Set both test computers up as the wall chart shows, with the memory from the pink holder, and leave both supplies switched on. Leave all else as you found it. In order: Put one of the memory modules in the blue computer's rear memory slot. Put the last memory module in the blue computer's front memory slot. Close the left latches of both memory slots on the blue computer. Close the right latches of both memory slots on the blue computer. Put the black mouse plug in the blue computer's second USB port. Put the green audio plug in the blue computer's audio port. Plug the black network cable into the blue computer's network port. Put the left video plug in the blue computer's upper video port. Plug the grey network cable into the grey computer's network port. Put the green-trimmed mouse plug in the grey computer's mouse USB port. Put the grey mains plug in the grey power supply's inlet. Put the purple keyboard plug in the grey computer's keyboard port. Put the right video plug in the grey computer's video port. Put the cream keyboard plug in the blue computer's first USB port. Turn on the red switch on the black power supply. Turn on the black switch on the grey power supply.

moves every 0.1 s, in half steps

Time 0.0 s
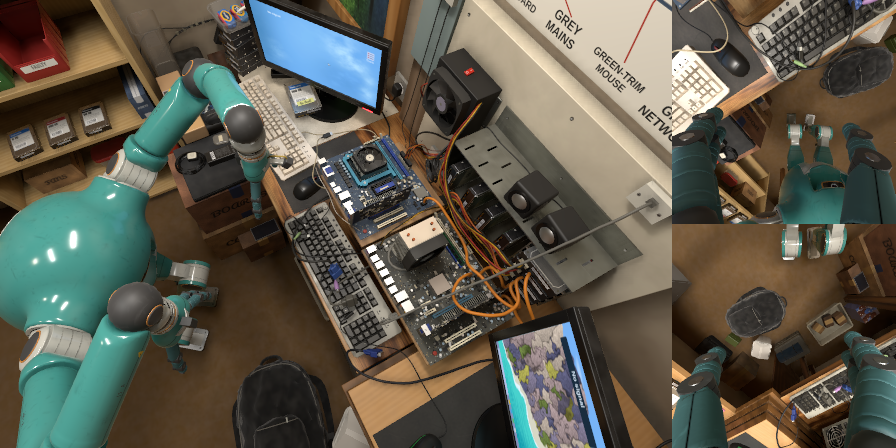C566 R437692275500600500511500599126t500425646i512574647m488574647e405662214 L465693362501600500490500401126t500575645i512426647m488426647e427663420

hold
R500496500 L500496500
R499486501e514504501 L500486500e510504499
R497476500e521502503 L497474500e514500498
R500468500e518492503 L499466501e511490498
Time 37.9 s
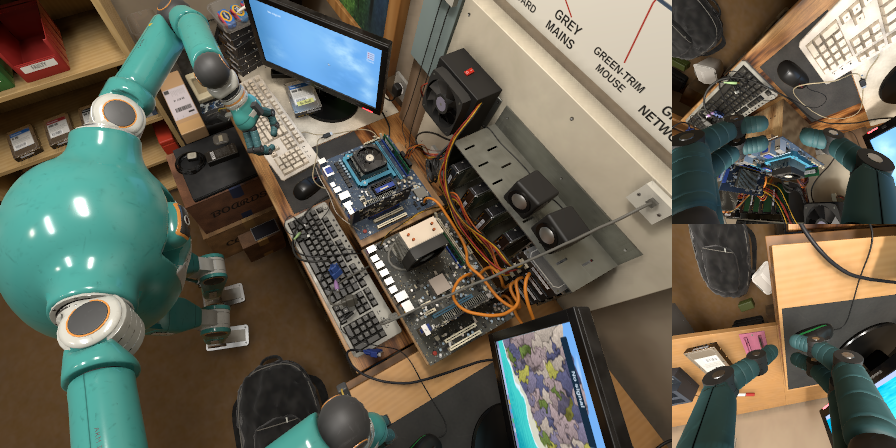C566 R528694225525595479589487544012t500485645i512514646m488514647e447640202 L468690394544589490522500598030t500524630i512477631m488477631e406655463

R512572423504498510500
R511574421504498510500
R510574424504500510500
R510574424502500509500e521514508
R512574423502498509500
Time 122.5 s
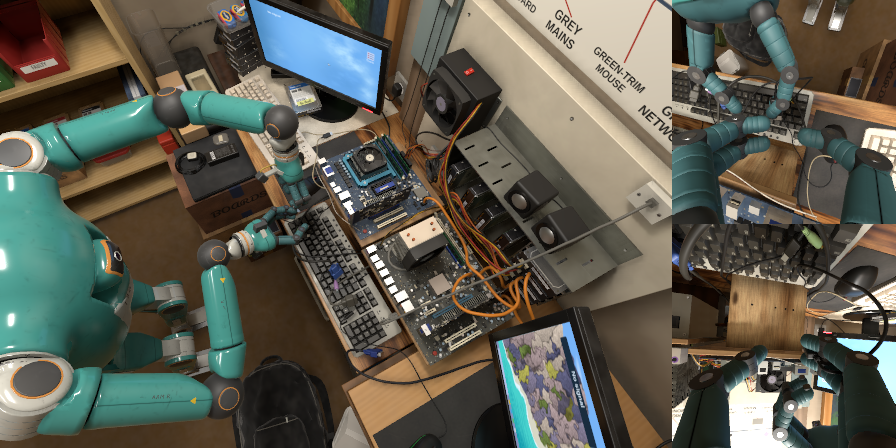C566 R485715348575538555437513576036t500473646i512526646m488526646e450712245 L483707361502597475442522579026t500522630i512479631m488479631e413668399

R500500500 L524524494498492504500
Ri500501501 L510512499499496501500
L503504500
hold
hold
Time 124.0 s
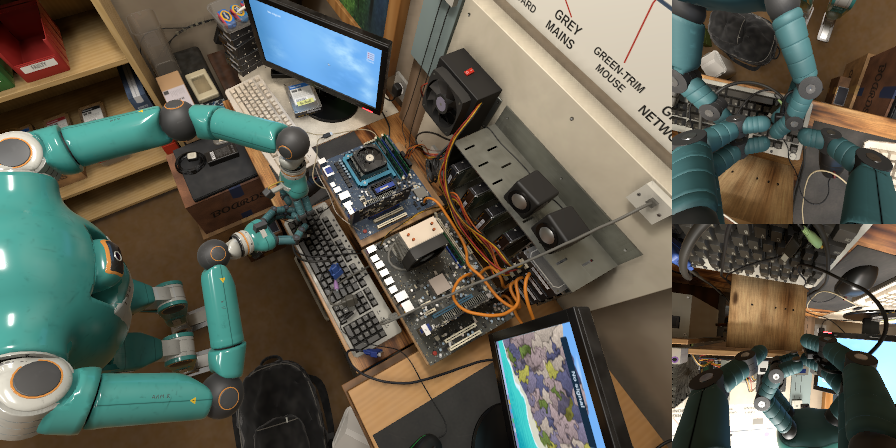C566 R485715348575538555437513577036t500473646i512526647m488526646e450712245 L482713357493598481439511579026t500522630i512479631m488479631e416670393

L492510491
L492508491
Rm500499500 L495506494
L496504496
Rm500499499
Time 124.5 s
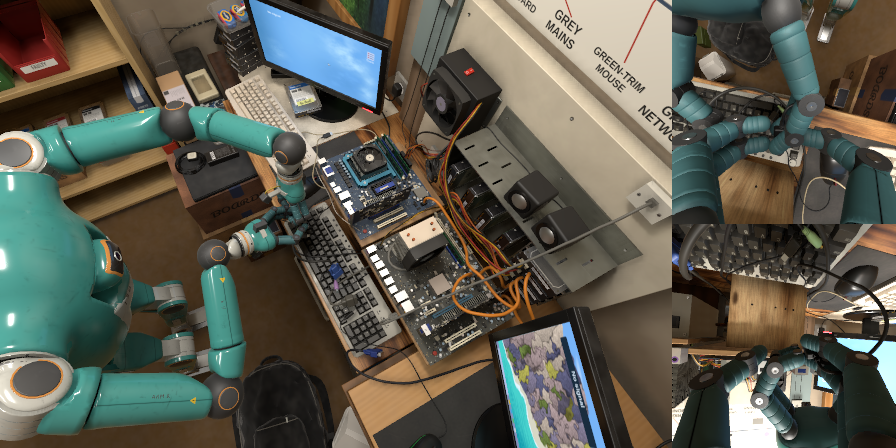C566 R485715348575538555437513577036t500473646i512526646m488526647e450712245 L480716355493598481439511579026t500522630i512479631m488479631e415672394

Ri500500501
Lt500495500i500504500m500504500
Li500505500m500505500
Lt500495500i500505500m500505500
L501500499t500502500i500505500m500505500
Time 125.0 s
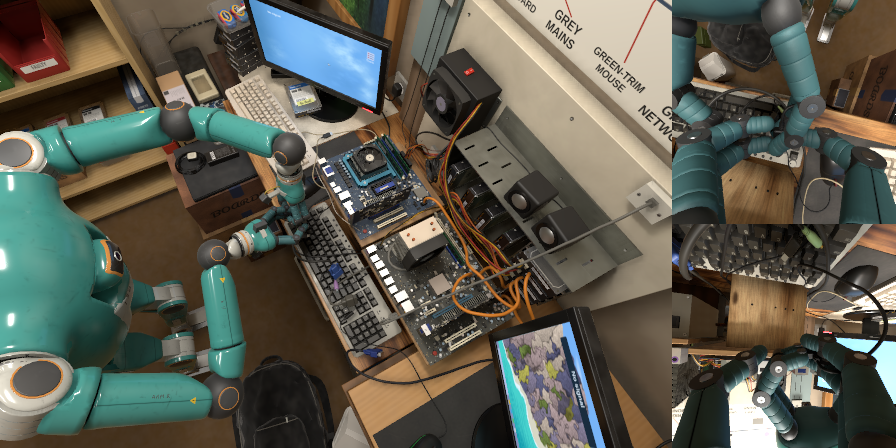C566 R485715348575538555437513577036t500473646i512526647m488526647e450712245 L480716355493598481439511579018t500518630i512483631m488482631e415672394

Li500505500m500500499
Lt500499499i500502499m500502499
Lt500489494i500507495m500508495
Lt500481488i500513491m500515491
Lt500478484i500517489m500518489
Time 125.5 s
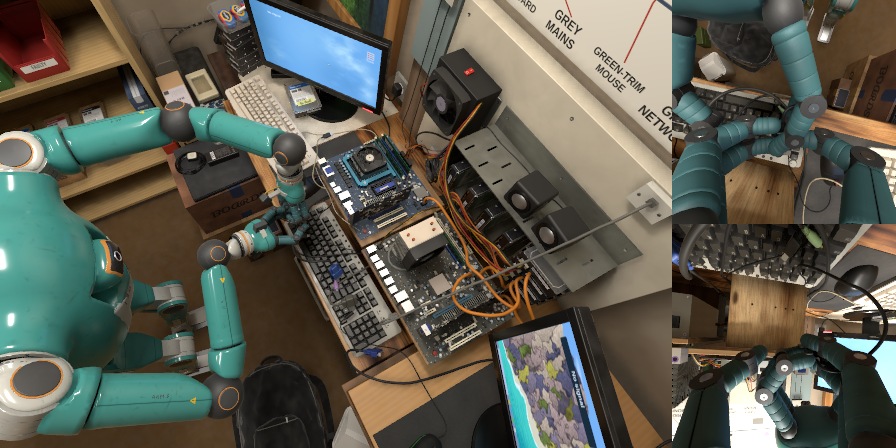C566 R485715348575538555437513577036t500473646i512526647m488525646e451712245 L480716355493598481439511579009t500515627i512491627m488487629e415672394

L500498500t500480486i500514492m500518490
Ri500501499m500501500 Lt500483489i500509496m500517492
Lt500485491i500505498m500516493
Lt500487493i500504499m500515494
Ri500502500m500502500 Lt500490495i500502500m500513495
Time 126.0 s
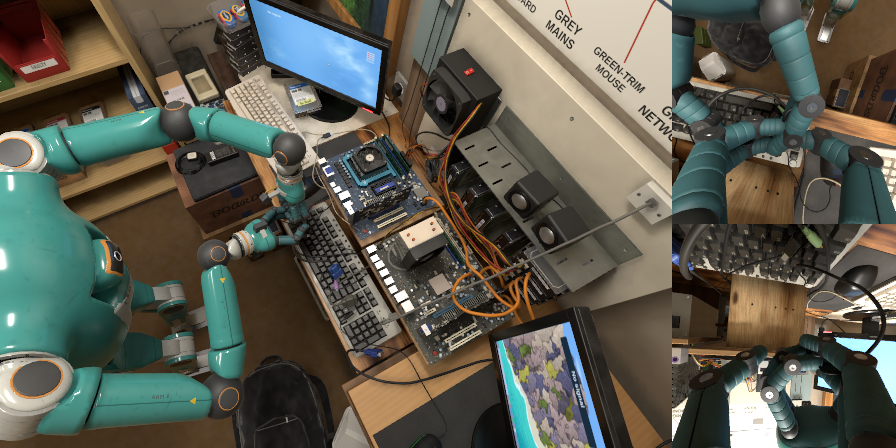C566 R485715348574538555437513576035t500473646i512525646m488525646e451712245 L480716355493598481439511579005t500513628i512496626m488486631e415672394

Lt500491496m500512496
L499500501t500492496i500501500m500511496
Ri500502501 Lt500493497i500500501m500509496
Ri500502501 Lt500495498i500500501m500508497
Lt500496498i500499501m500507497
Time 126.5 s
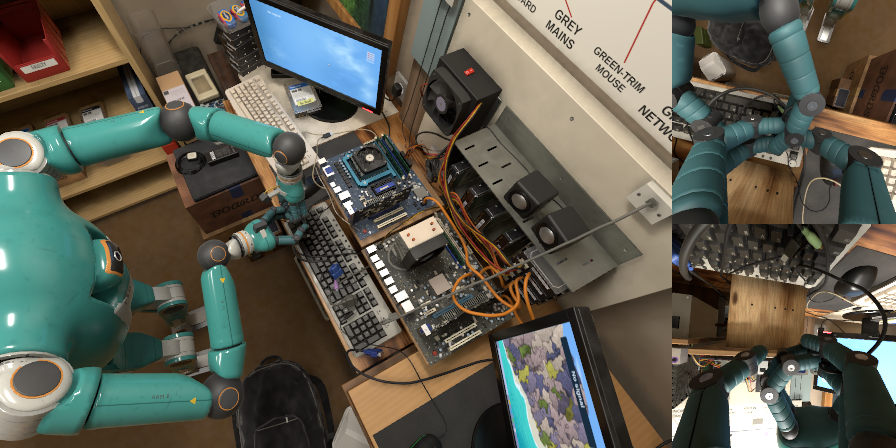C566 R485715348574538555437513576037t500473646i512526647m488527646e450712245 L480716355493598481439511579007t500514630i512493629m488487632e415672394

Rm500500501 Lm500506498
Lt500497499i500499501m500505498
Lt500495498i500501500m500507497
Rm500499500 Lt500487492i500507496m500513493
Lt500479485i500514491m500520488
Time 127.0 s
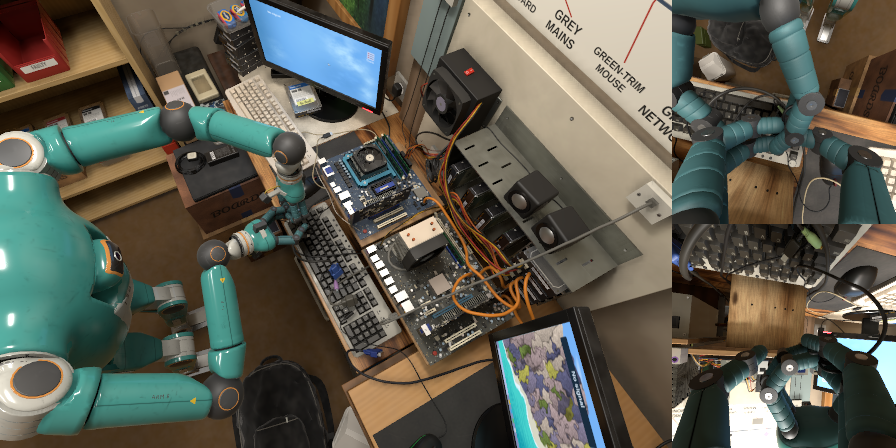C566 R485715348574538555437513576037t500473646i512526647m488527647e450712245 L480716355493598481439511579007t500514630i512493629m488487632e415672394

Lt500475480i500517488m500523484
Lm500524484
Rm500499499 Li500514490
Rt500498500i500503500m500500499 Li500514491m500525484
R500498500i500504500 Lt500476480
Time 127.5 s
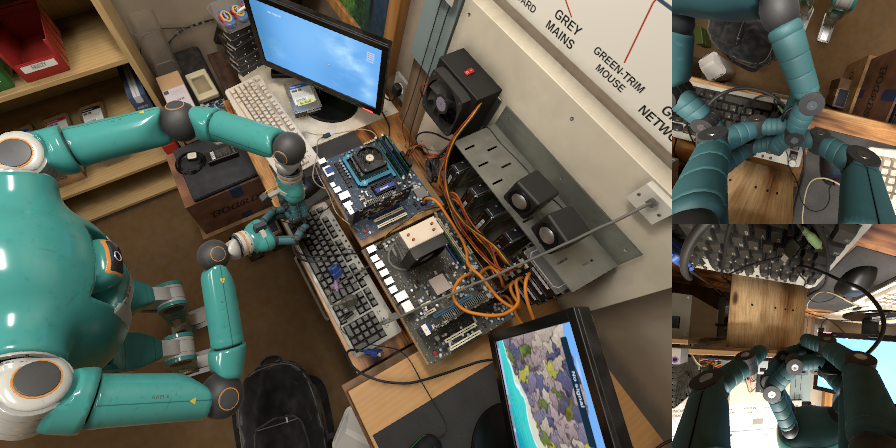C566 R485715348574538555437513576037t500473646i512526647m488527647e451712245 L480716355493598481439511579003t500512629i512498627m488486632e415672394

R496498498t500496500i500507500m500503500
R493496498m500503500 Lt500476481
R490496498t500496500i500509501m500504500 Lt500479485i500510494m500523487
R487496498t500497500i500511501m500504500 Lt500478483i500511493m500524486
R486496496t500497500i500512501m500505500 Lt500476481i500512492m500526484
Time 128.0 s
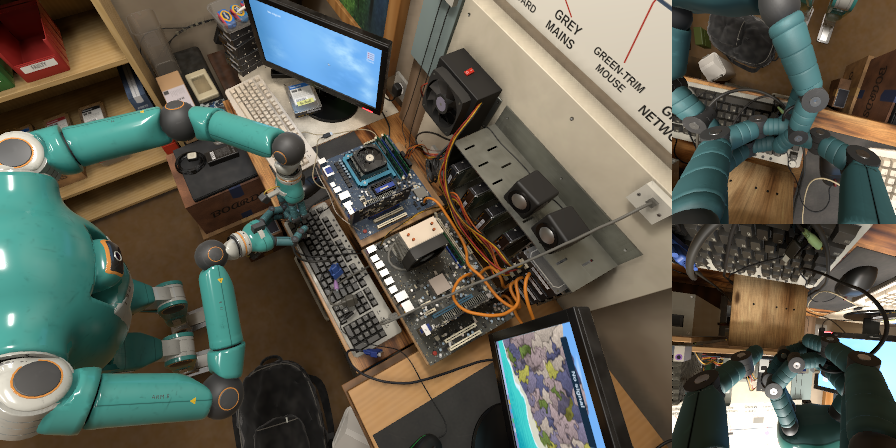C566 R484714347575538554438514577046t500467646i512529646m488532647e450712245 L479716355493598481439511579003t500512630i512499627m488486633e415672394

R483494496t500496500i500514500m500506499 Lt500475479i500513490m500527482
R482494497i500514500m500505499
R480494496t500496500i500515500m500506499
R478494496i500514500m500506499 Li500512491
R475494496
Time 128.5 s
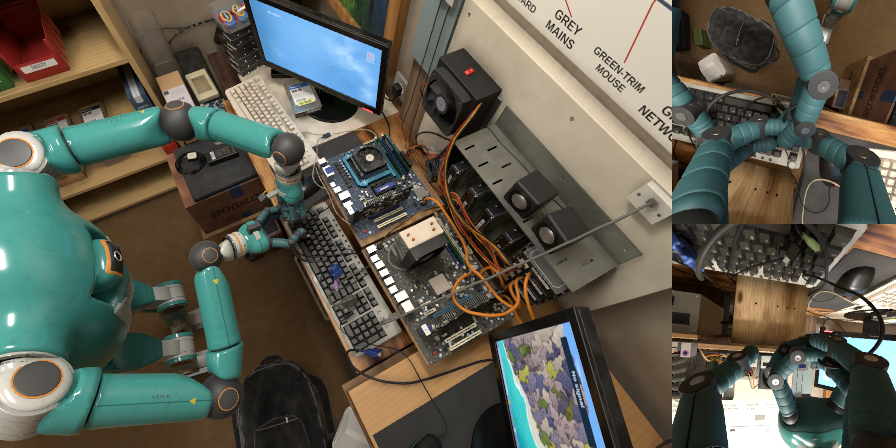C566 R482713346576538553439514578057t500463646i512536647m488537647e450713244 L479716354493598481440511579002t500512630i512500626m488486633e415672394

R469492495m500504499
R470492487
R477490483i500499500m500499500 Lt500476481i500510494m500527483
R476488481i500493500m500497500 Lt500479484i500508495m500525485
R473486481i500491500 Lt500481487i500506497m500523487
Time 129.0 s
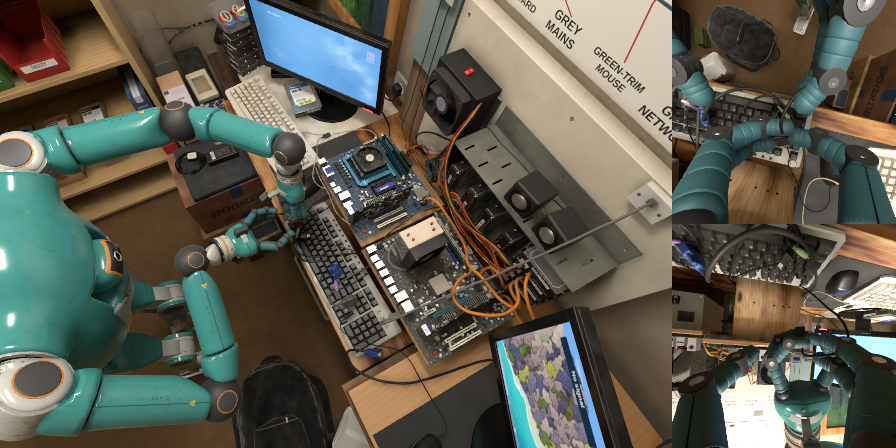C566 R475710343575538555437513577063t500462646i512544647m488540646e449714243 L480716355493598481439511579001t500511630i512501626m488485633e415672394

R473486478m500497501 Lt500481486
R474488480 Li500507496
R478490482
R484492488i500499500
R491494492
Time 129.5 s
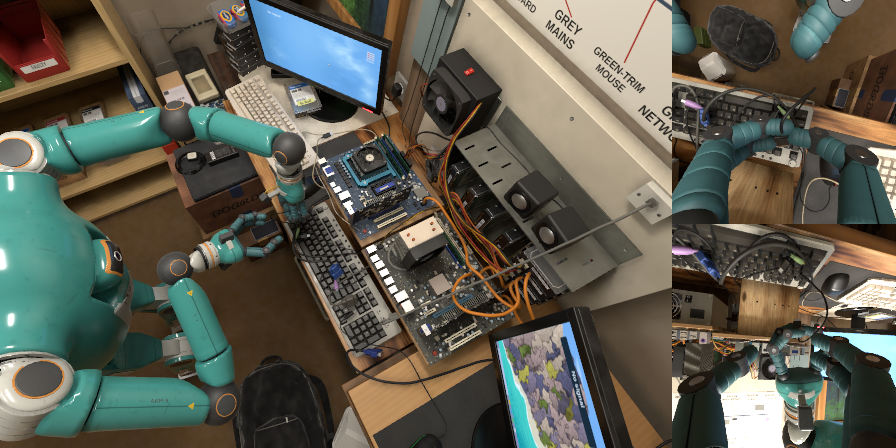C566 R469707338574538555437513576058t500462646i512538647m488537647e449714242 L480716355493598481439511579001t500511630i512501627m488485634e415672394

hold
hold
hold
hold
hold
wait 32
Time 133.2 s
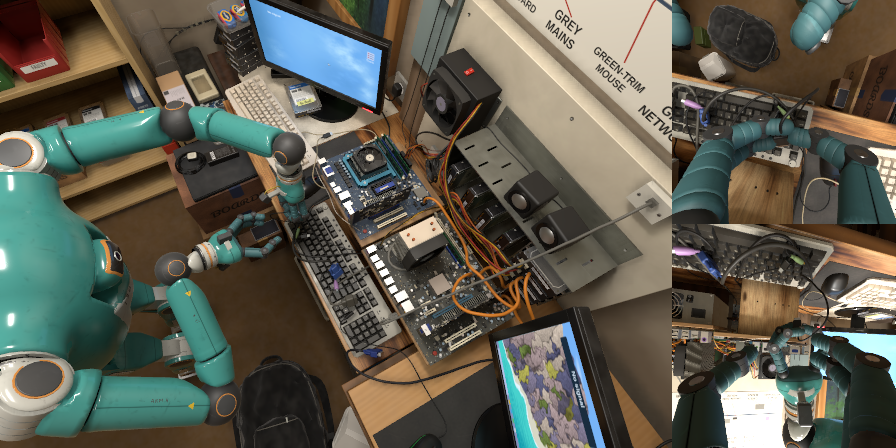C566 R468706338575538555437513577058t500462646i512537647m488537647e449714242 L480716355493598481439511579001t500511630i512501627m488485634e415672394

hold
hold
hold
hold
hold
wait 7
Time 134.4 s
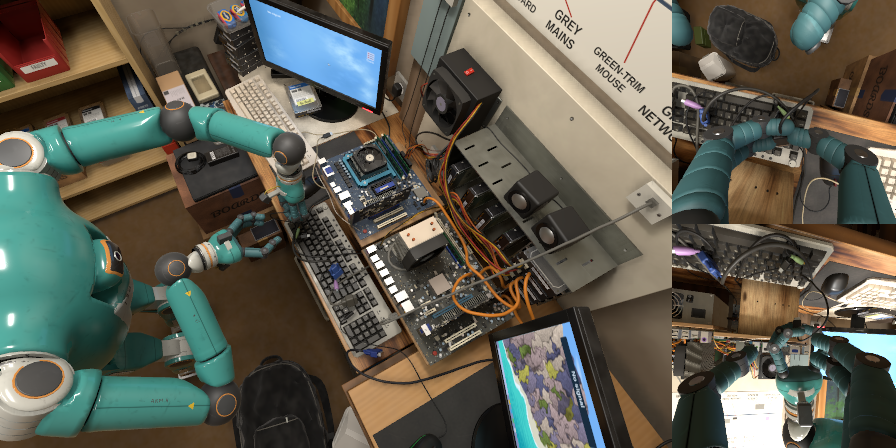C566 R468706338575538555437513577058t500462646i512537647m488537647e449714242 L480716355493598481439511579001t500511630i512501626m488485634e415672394

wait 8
R501500499 L501498499
R506500489496498504500 L506496500503502495500
R510500475491496508500 L511490504509506489500e500484506
R517498453482496513500 L521482506518508481500
R520494432476494518500e523454445 L531474508524512473500
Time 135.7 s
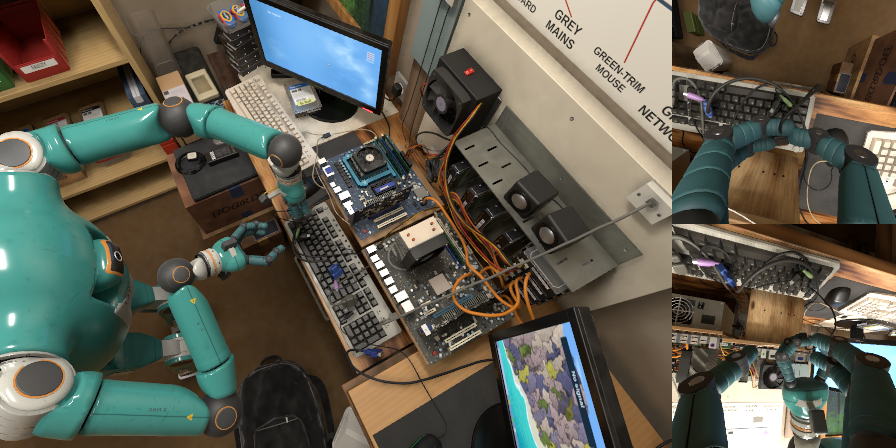C566 R471706330570549553434515573058t500462646i512537647m488537647e451711237 L484713356503599490444510583001t500511630i512501626m488485634e415669394

R520486413474494525500 L539466511530514468500
R516482403473496529500 L543462513536516465500
R505476400472496532500 L545466511539518466500
R492468403477498531500 L545470511539516466500
R480464405480500531500e507418432 L539480511537514470500
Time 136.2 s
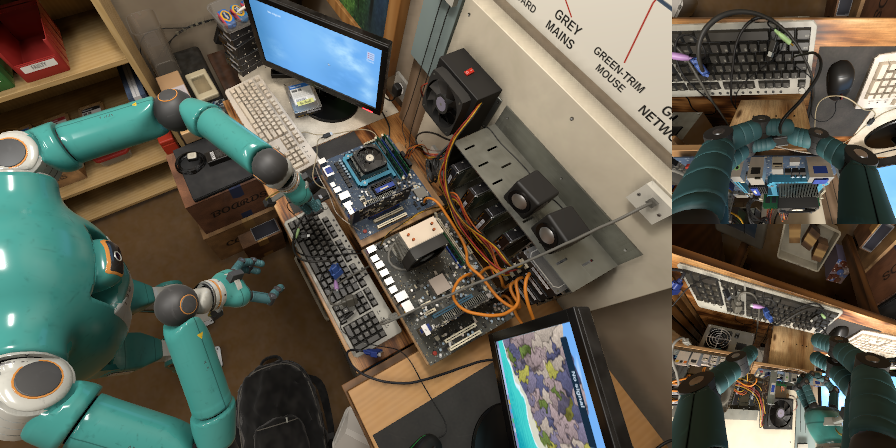C566 R471700303550576541427511568058t500462646i512537647m488537647e455695218 L496704360536591521459495591001t500511630i512501626m488485634e416661393

R470462409482502532500e502392421 L532490509531512475500
R465464421485504529500e492390422 L524496506524508482500
R466468434488506526500e485418441 L515502505516504488500
R474476456493504519500e485454465 L507502502
R483488475496502514500
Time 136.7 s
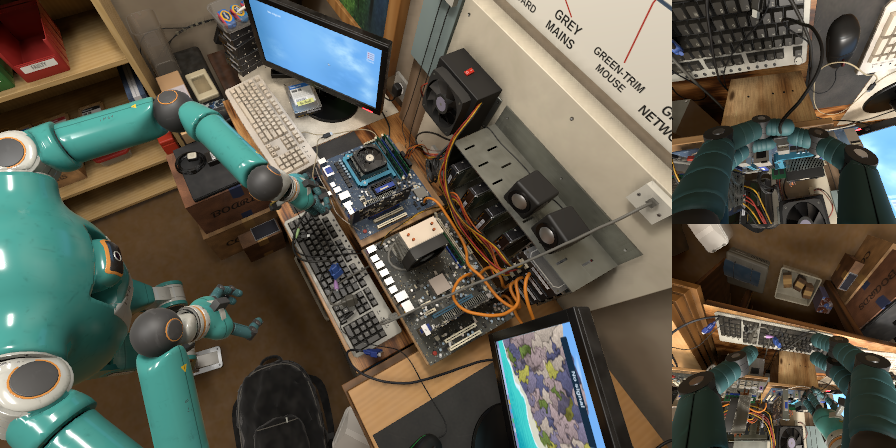C566 R463692285533589532428502569058t500462646i512537647m488537647e453672201 L501703361548582533462485591001t500511630i512501626m488485634e417660392

R491494487
hold
hold
hold
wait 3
L500500500500502500500
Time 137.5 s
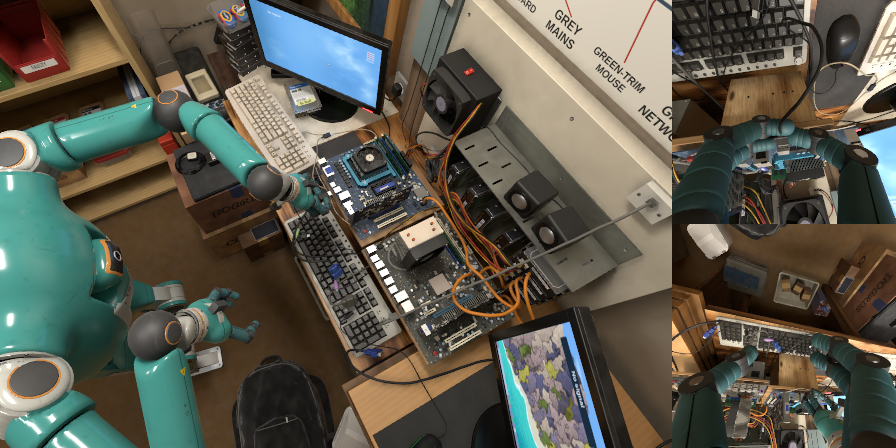C566 R462691284531590531428501569058t500462646i512537647m488537647e452671199 L501703361547582533462485591001t500511630i512501626m488485634e417660392

hold
hold
hold
hold
hold
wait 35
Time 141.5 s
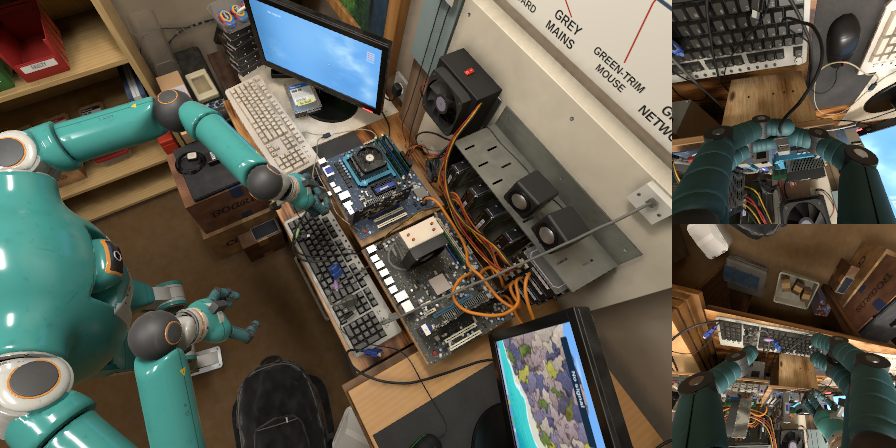C566 R462691284531590531428501569058t500462646i512537647m488537647e452671199 L501703361548582532463485592000t500511630i512501626m488485634e417660392

hold
hold
hold
hold
hold
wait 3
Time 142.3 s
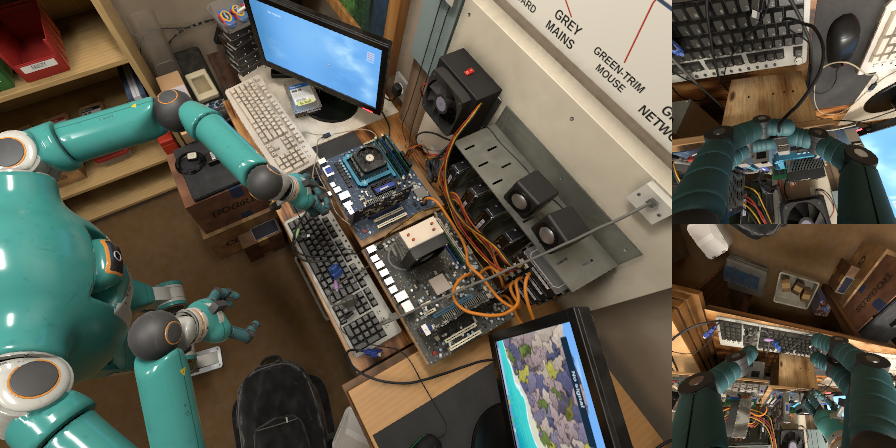C566 R462691284531590531428501569058t500462646i512537647m488537647e452671199 L501703361548582532463485592000t500511630i512502626m488485634e417660392

hold
hold
hold
hold
hold
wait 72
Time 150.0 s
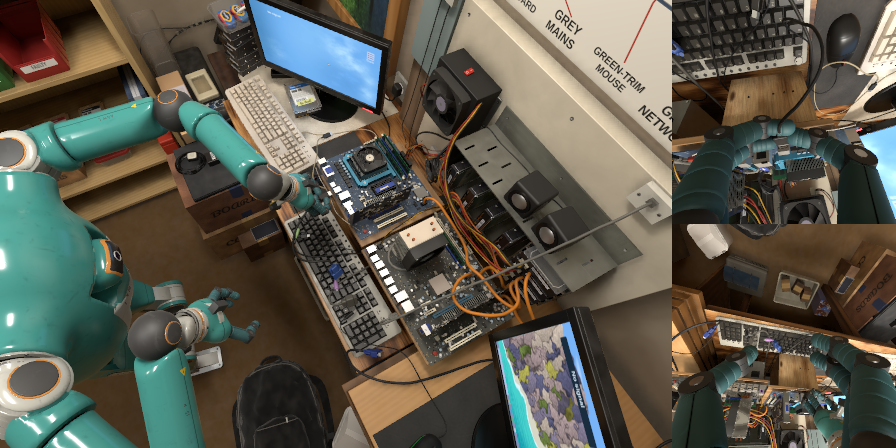C566 R462691284531590531428501569058t500462646i512537647m488537647e452671199 L501703361548582532463485592000t500511630i512502626m488485634e417660392

hold
hold
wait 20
L504500502500502497500
L507500505500506494500
L508502506502506496500
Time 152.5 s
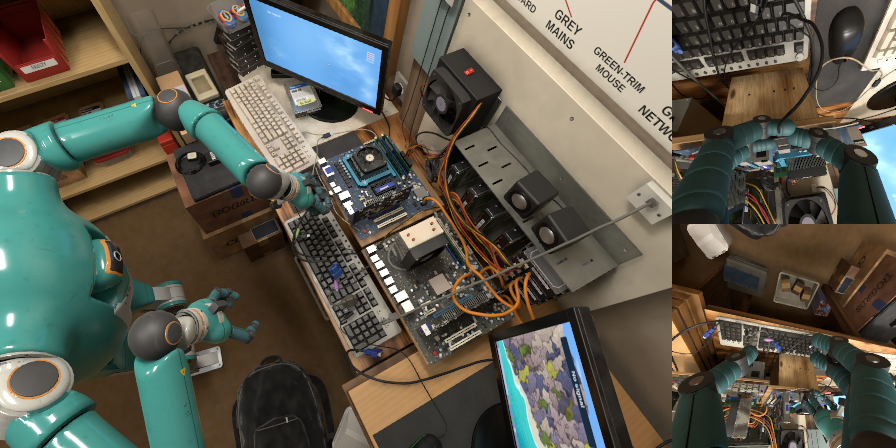C566 R462691284531590531428501569058t500462646i512537647m488537647e452671199 L502703362550580531465486593000t500510630i512502626m488485634e416661393

L510502505
L511500504
L511500506
L510500505
L510500505t500481485m500525485
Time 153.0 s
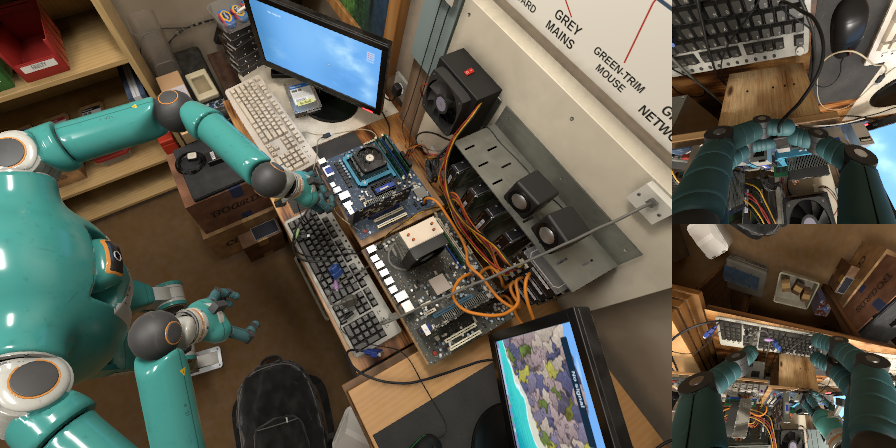C566 R462691284531590531428501569058t500462646i512537647m488537647e452671199 L505703363551580531466485593000t500510630i512502626m488485634e417661392

L511498506
L515498508t500479483i500508494m500526483
L518498511t500477480i500510493m500528481
R504502502 L522498513t500475479i500511492m500529480
L525498513
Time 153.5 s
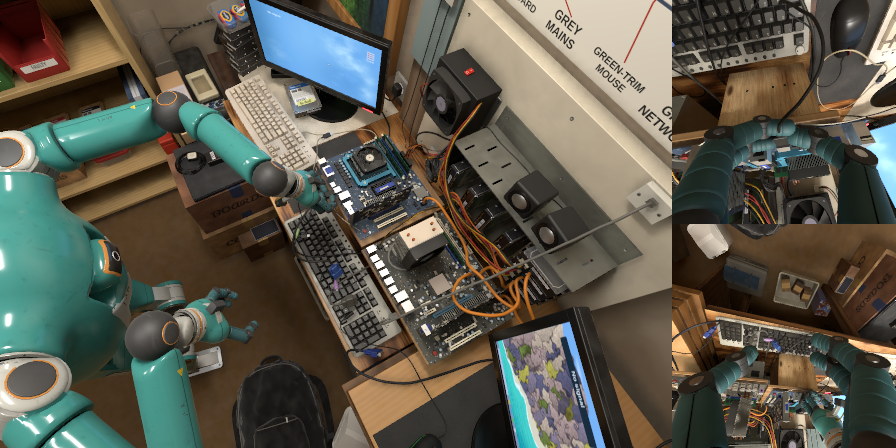C566 R461691284531590531428501569058t500462646i512537647m488537647e452671199 L505703363550581531466485593000t500510630i512502626m488485634e417661391

L529498517
L533498519i500511493
L506504500500500500500
hold
hold
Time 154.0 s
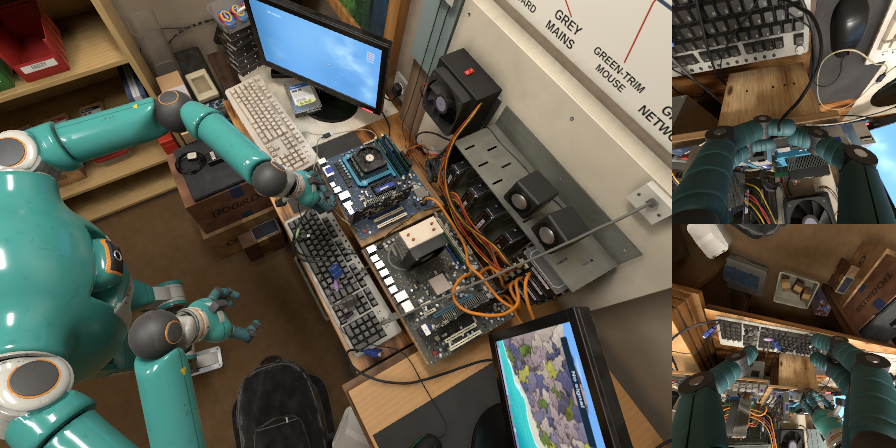C566 R462691284531590531428501569058t500462646i512537647m488537647e452671199 L505703363551580531466485593000t500510630i512502626m488485634e417661392

hold
hold
hold
L501504499
L496504496
hold
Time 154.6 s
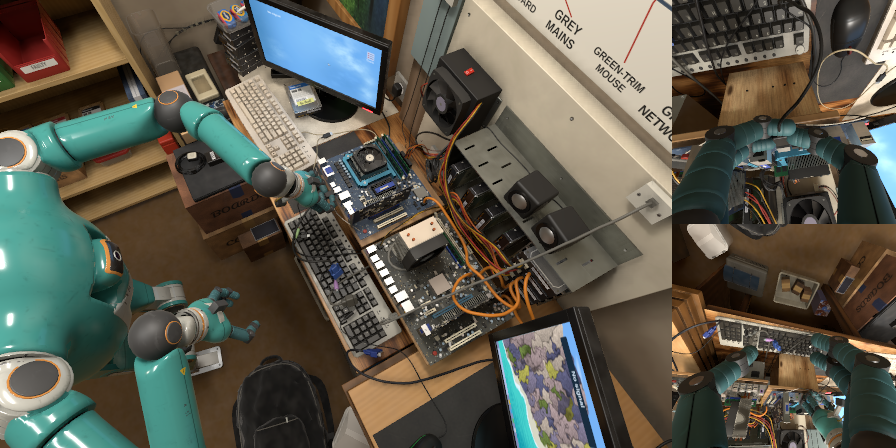C566 R462691284531590531428501569058t500462646i512537647m488537647e452671199 L505703363551580531466485593000t500510630i512502626m488485634e417661392

hold
hold
L500500500500500500500
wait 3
Lt500477480i500509493m500526483
Lt500489489i500497499m500516489
Lt500506497i500482503m500498495
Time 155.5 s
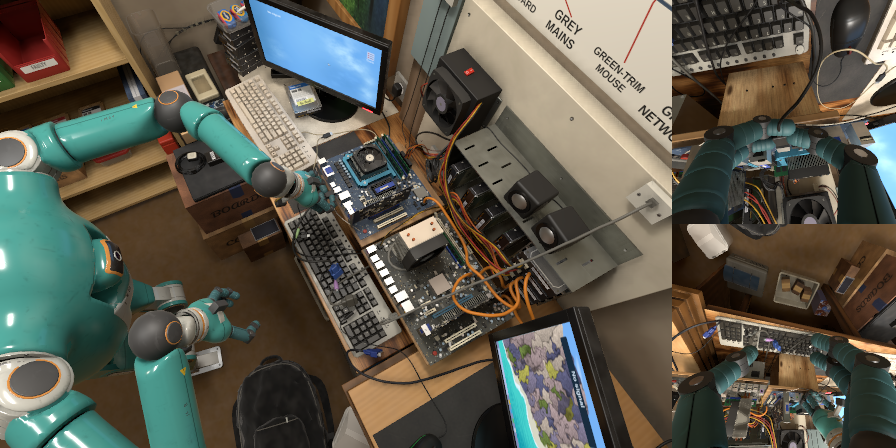C566 R462691284531590531428501569058t500462646i512537647m488537647e452671199 L505703363551580531466485593001t500510629i512501626m488485633e417661392

Lt500517500i500477505m500489497
Lt500519501i500476505m500488498
Lt500514502i500472504m500490499
Lt500505500i500482501m500496499
Lt500500501i500495500m500499500
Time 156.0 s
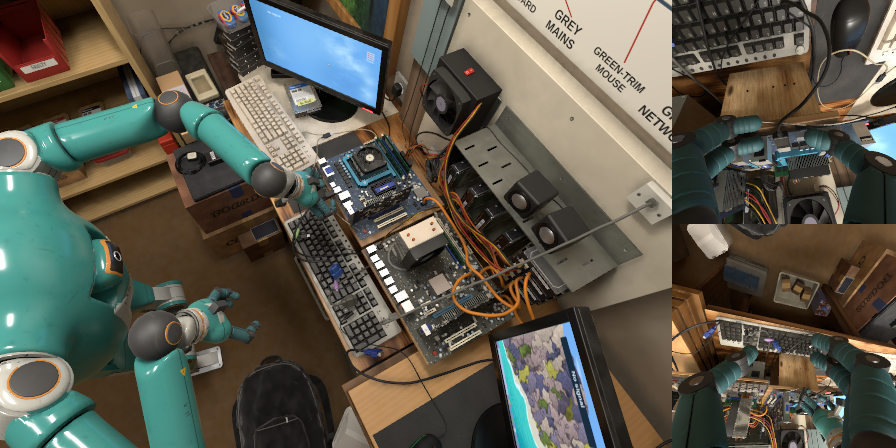C566 R462691284531590531428501569058t500462646i512537647m488537647e452671199 L505703363551580531466485593041t500529629i512469631m488472630e417661392

Lt500499500i500503500m500501500
hold
L499500499
L493502495
L489504494500500503500
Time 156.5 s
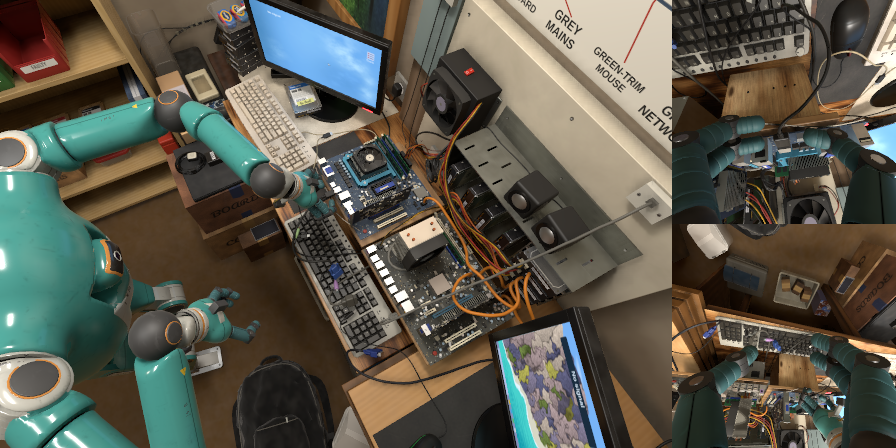C566 R462691284531590531428501569058t500462646i512537647m488537647e452671199 L504704363551580531466485593038t500528629i512473631m488473630e417661392

L488502492
L487494488
L484486482
L483478478499498499500
L482476473496496498500
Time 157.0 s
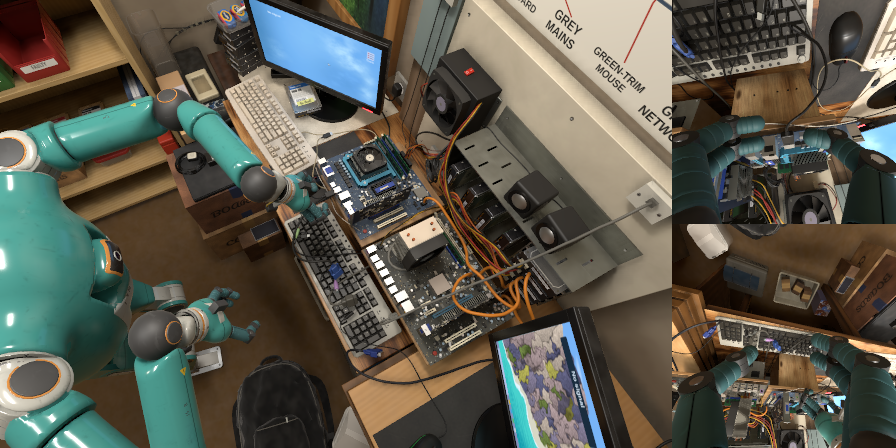C566 R462691284531590531428501569058t500462646i512537647m488537647e452671199 L500701359550581531466485593037t500528629i512473631m488473630e417660392

L482482473492492499500
L479500476485484498500
L476520481476474494500
L471546488471464494500
L466560492466458492500
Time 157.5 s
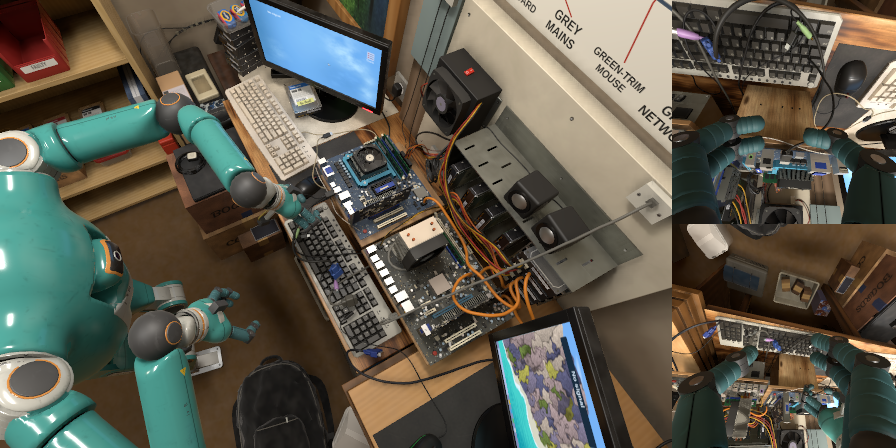C566 R462691284531590531428501569058t500462646i512537647m488537647e452671199 L493706353547584525444506583037t500528629i512473631m488473630e416664393

L464570492462454493500
L462570493462454493500
L462572493463454495500
L465570494465452496500e475558517
L469566495465452499500e474554513
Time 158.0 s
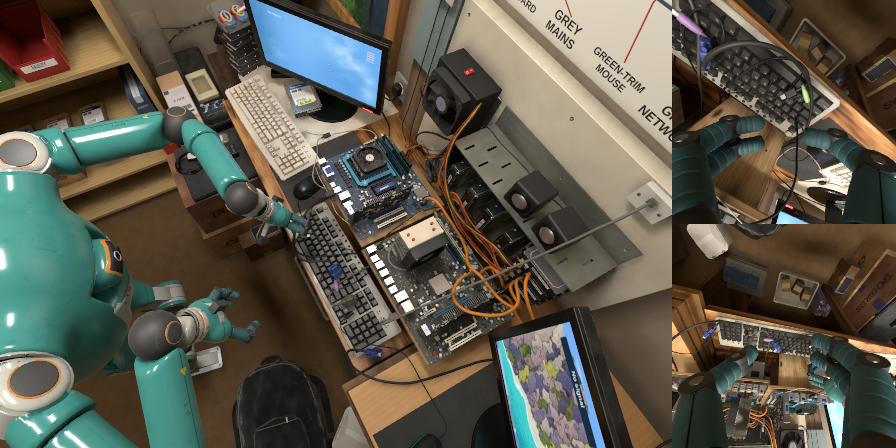C566 R462691284531590531428501569058t500462646i512537647m488537647e452671199 L483725351543589514416533544037t500528629i512473631m488473630e410682399

L475560498466454501500e474554510
L482550500470458500500e477548507
L487538501476466500500
L493522501484476500500
L497512503492486499500
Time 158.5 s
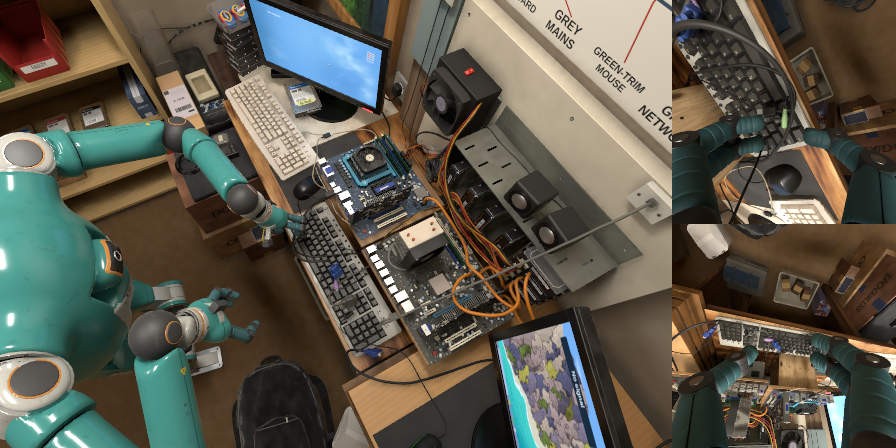C566 R462691284531590531428501569058t500462646i512537647m488537647e452671199 L479736351539592507408538507037t500528629i512473631m488473630e404693400

hold
hold
L500500500500500500500
hold
L500500497497498500500t500496500i500505500m500505500
L502500490492494499500
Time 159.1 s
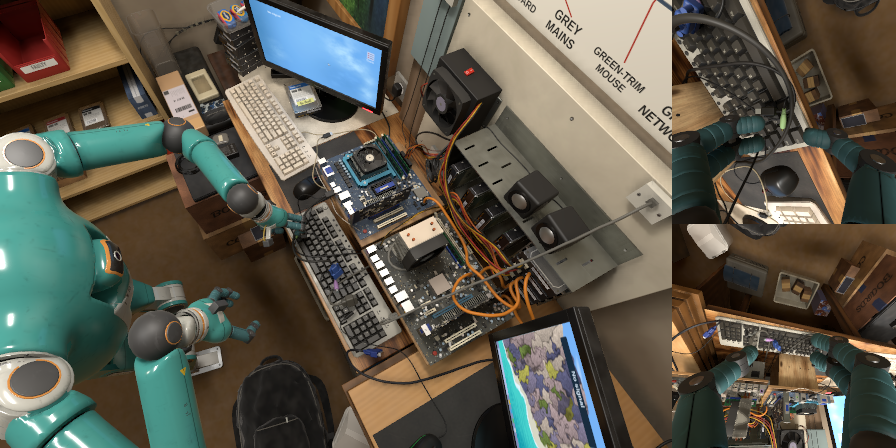C566 R462691284531590531428501569058t500462646i512537647m488537647e452671199 L479736351539592506408539504036t500527629i512474631m488474630e404694401

L504500478484486500500i500505500
L506500465473474500500t500497500i500505500m500505500
L507500457466468498500t500492500i500505500
L507502457463468498500t500497500i500505500m500505500
L507508462469472498500t500497500i500504500m500505500
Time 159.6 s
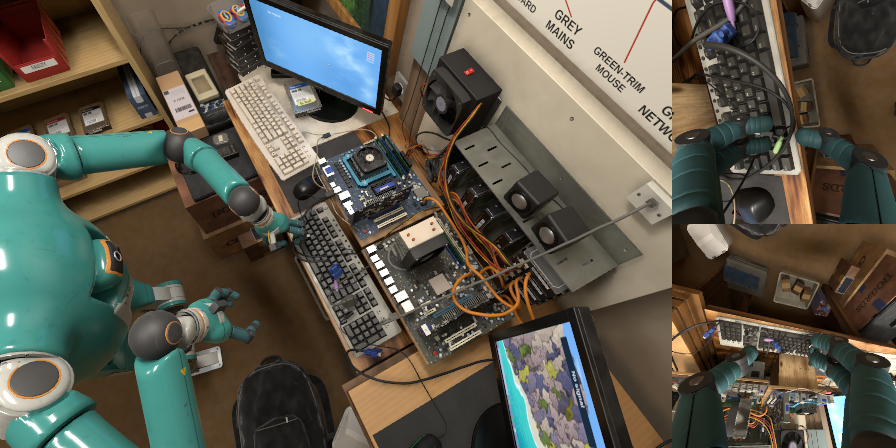C566 R462691284531590531428501569058t500462646i512537647m488537647e452671199 L480736341540591491411536473021t500519630i512482631m488481630e403700396

L509518474480482499500t500498500
L508524485490490498500t500497500
L506520492t500500499i500501500
L503514497t500498498i500503499m500502499
Lt500496500i500505500m500504500
